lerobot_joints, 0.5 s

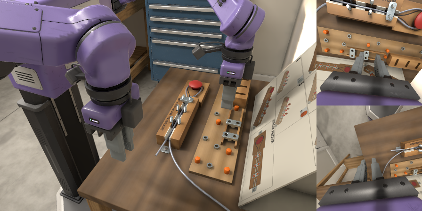R joints 160 53 25 122 -34 -87 68, 418 -277 143, 0 0 -100, 1 100 0, 18. L joints 116 6 55 70 -27 -87 77, 561 17 94, -1 0 -100, -3 100 0, 33. Torso joints 706. Base. Camera 623 -520 472, -36 71 -60, 91 42 -5
{"right_j1.pos": 159.9, "right_j2.pos": 53.4, "right_j3.pos": 24.7, "right_j4.pos": 121.5, "right_j5.pos": -34.4, "right_j6.pos": -87.3, "right_j7.pos": 67.6, "right_grip.pos": 19, "left_j1.pos": 116.5, "left_j2.pos": 5.8, "left_j3.pos": 55.0, "left_j4.pos": 70.4, "left_j5.pos": -27.1, "left_j6.pos": -86.7, "left_j7.pos": 77.3, "left_grip.pos": 35, "t1.pos": 706.2, "forward.pos": 0.0, "left.pos": 0.0, "turn_left.pos": 0.0}

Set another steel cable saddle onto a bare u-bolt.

{"right_j1.pos": 159.9, "right_j2.pos": 53.5, "right_j3.pos": 24.7, "right_j4.pos": 121.5, "right_j5.pos": -34.4, "right_j6.pos": -87.3, "right_j7.pos": 67.5, "right_grip.pos": 19, "left_j1.pos": 109.7, "left_j2.pos": 1.0, "left_j3.pos": 53.6, "left_j4.pos": 60.2, "left_j5.pos": -28.6, "left_j6.pos": -85.5, "left_j7.pos": 73.6, "left_grip.pos": 35, "t1.pos": 706.5, "forward.pos": 0.0, "left.pos": 0.0, "turn_left.pos": 0.0}
